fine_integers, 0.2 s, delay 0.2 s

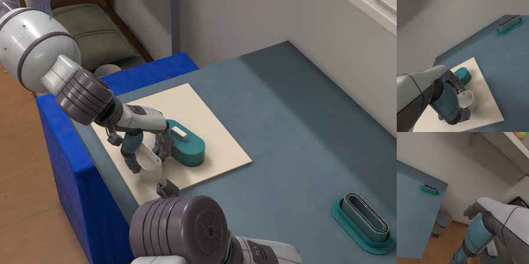R 718 -186 254, 0 0 -100, 100 0 0, 119, tips 21 -14 152, 30 130 154, 6 130 155. L 615 331 45, -1 0 -100, -89 -46 1, 41, tips 21 -27 153, 30 -88 155, 6 -88 155. Base. Camera 544 -624 1025, 14 71 -69, 98 -19 0
71809,-18592,25379,22208,22219,-4,11900,2127,-1356,15191,2995,12958,15361,573,13027,15451,61515,33142,4507,26743,-16340,-60,4067,2150,-2692,15306,2980,-8765,15477,556,-8832,15463,0,0,0

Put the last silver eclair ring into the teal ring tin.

71809,-18595,25384,22207,22219,-2,11900,2124,-1353,15192,2996,12954,15362,572,13022,15453,63204,32160,9558,26678,-16466,-21,2587,2207,-3779,15127,2977,-7903,15269,558,-8362,15346,8,9,-1
